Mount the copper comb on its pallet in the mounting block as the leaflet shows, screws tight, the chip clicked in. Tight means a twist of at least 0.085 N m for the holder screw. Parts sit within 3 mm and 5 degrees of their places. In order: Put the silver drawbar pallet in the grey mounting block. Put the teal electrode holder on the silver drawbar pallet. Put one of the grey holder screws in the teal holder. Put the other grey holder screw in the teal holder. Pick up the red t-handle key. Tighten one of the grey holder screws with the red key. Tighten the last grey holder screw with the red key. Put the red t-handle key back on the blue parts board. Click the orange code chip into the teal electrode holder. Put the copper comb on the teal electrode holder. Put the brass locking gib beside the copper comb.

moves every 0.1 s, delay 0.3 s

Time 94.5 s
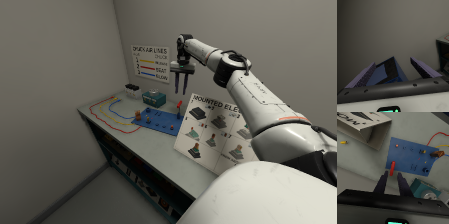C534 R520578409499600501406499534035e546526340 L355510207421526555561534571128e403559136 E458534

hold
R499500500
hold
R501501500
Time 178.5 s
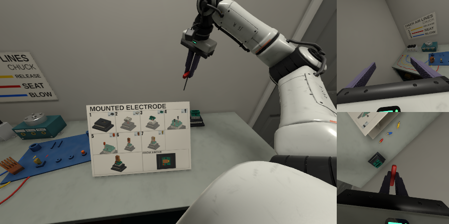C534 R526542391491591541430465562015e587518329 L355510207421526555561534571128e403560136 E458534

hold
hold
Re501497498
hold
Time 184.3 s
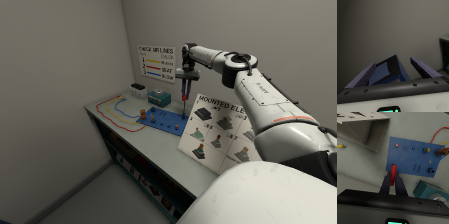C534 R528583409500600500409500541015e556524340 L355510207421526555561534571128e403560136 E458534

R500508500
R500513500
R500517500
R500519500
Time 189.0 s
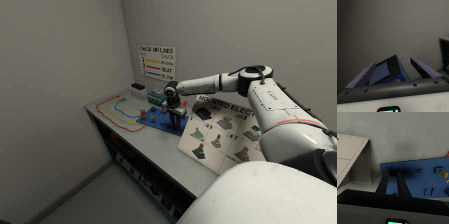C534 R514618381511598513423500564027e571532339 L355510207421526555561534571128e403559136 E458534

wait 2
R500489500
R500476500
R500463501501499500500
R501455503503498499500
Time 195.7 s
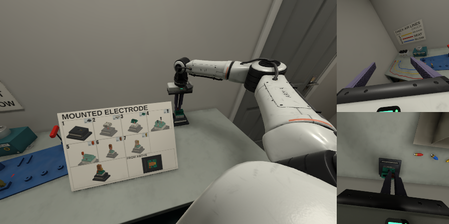C534 R516599397497599517402500481011e575529337 L355510207421526555561534571128e403560136 E458534

hold
hold
hold
R499500500
hold
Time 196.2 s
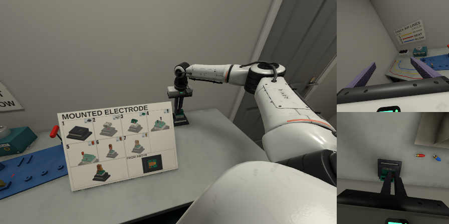C534 R516601397497598517402500481011e575529337 L355510207421526555561534571128e403560136 E458534

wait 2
R500502501
R500505501501500500500
R500506501
R501506500
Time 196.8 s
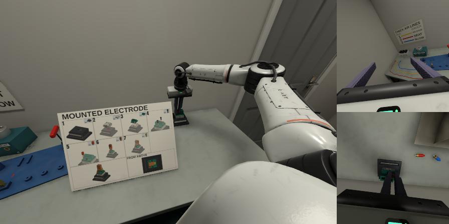C534 R516601397497598517402500481011e575529337 L355510207421526555561534571128e403560136 E458534

R500506500
R500507500
R500508500
R500510500
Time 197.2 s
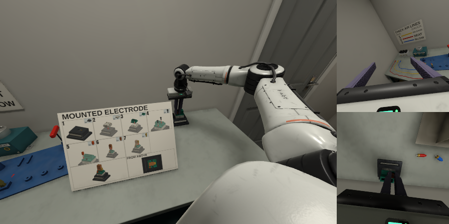C534 R516603397497598518402501481011e575530337 L355510207421526555561534571128e403560136 E458534

R500510500e498499501
R500511500
hold
hold
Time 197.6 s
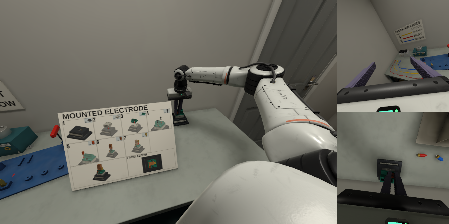C534 R516605398497598519402500481011e575530338 L355511207421526556561534571128e403560136 E458534

hold
R500505500
R500502500
R500500500
R499499500
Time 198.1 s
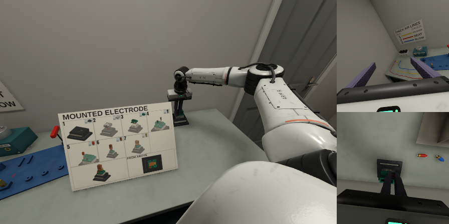C534 R516605397497598519402501481011e575530337 L355511207421526555561534571128e403560136 E458534

R499498500
hold
hold
R500498499500500500512
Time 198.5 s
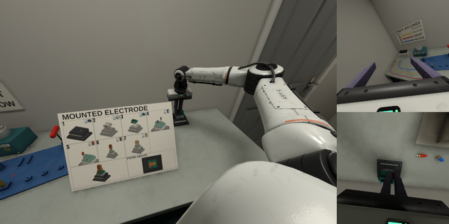C534 R516605397497598518402501481011e575530337 L355511207421526555561534571128e403560136 E458534

hold
hold
hold
R500501500
hold
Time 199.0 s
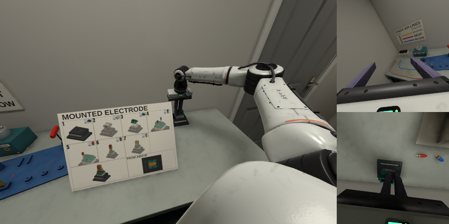C534 R516604397497598518402501481019e575530337 L355511207421526555561534571128e403560136 E458534

R500495500
R501483498
R500471497
R499461497
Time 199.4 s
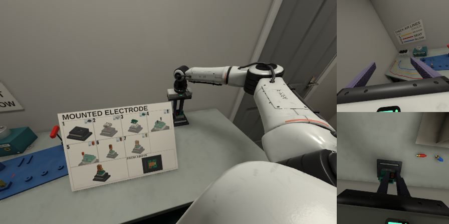C534 R516604397497598518402501481023e575529337 L355511207421526555561534571128e403560136 E458534

R492460496499504503500
R479465495497509507500
R469473494496511509500
R464480494496513510500e483489502
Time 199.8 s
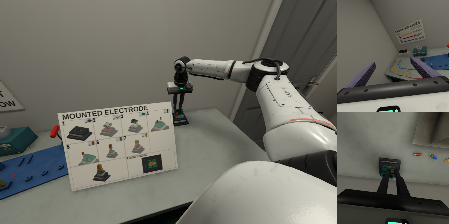C534 R515590396496598518402500482023e575525336 L355511207421526555561534571128e403560136 E458534

R464483494495514511500
R464483494495513511500
R464484494495513511500
R463484494496514511500
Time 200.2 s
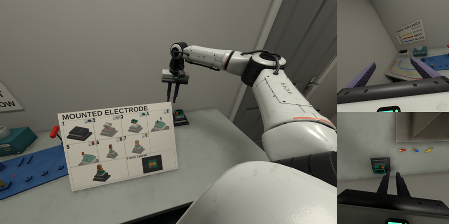C534 R501578393485598514401485501023e568521337 L355511207421526555561534571128e403560136 E458534

R463483494496514511500
R464483495496513512500
R464483496496513512500
R464483495496514511500
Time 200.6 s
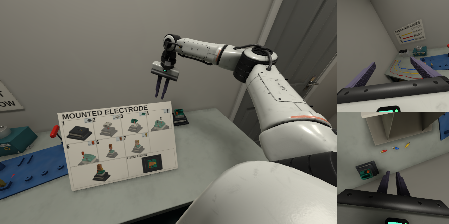C534 R485571390472595511407470523023e562519338 L355511207421526555561534571128e403560136 E458534

R464483495496514511500e489493499
R464482495495513511500e489493498
R464482495496513511500
R464483495496513512500
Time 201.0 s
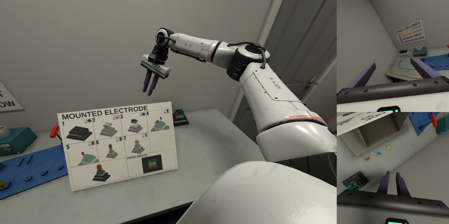C534 R469563388458590512421457544023e557517338 L355511207421526555561534571128e403560136 E458534

R464482496496513512500
R465482496496514511500
R465482496496514511500
R465482496496513512500
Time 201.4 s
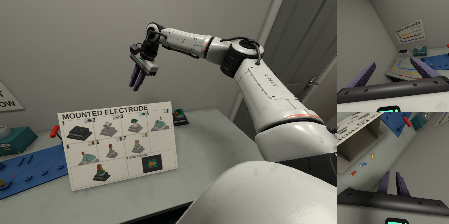C534 R453555386446583516440449562023e551515337 L355511207421526555561534571128e403560136 E458534

R465482496496513512500
R465482496495514511500
R465482497495514511500e480489493
R465482497496514511500
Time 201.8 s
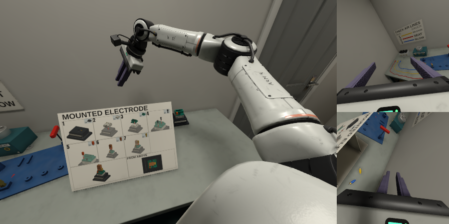C534 R437547384437574523464446576023e544512336 L355511207421526555561534571128e403560136 E458534

R466482497496513511500
R467482496496513511500
R473485497497511510500
R480489498498508507500
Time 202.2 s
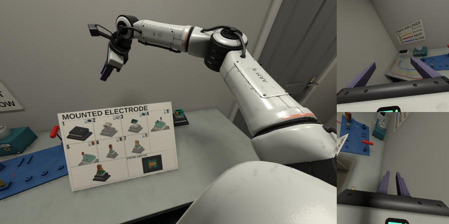C534 R421539382431565532490448585023e534508332 L355511207421526555561534571128e403560136 E458534

R488493500499506504500
R495497500
R499499500500500501500
hold
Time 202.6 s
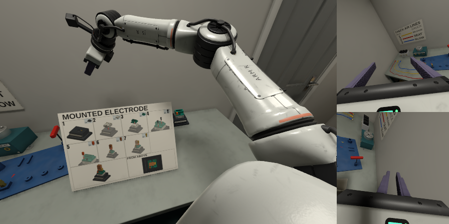C534 R410533381429558540510452587023e527506329 L355511207421526555561534571128e403560136 E458534

hold
hold
hold
R500501499
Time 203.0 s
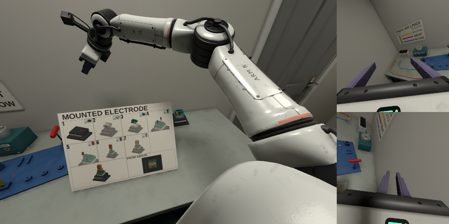C534 R409533381429557540511453587023e527506329 L355511207421526555561534571128e403560136 E458534

hold
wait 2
B500500503
B500500512
R500500500 B500500523
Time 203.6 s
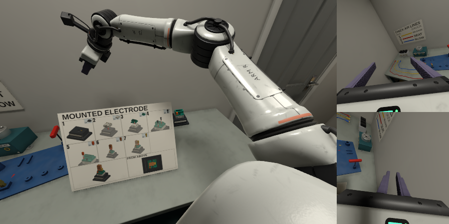C534 R409533380429557540511452587023e527506329 L355511207421526555561534571128e403560136 E458534

R499500499 L500500498 B500500535
R498500499 B500500546
B500500556
R499500499 B500500563
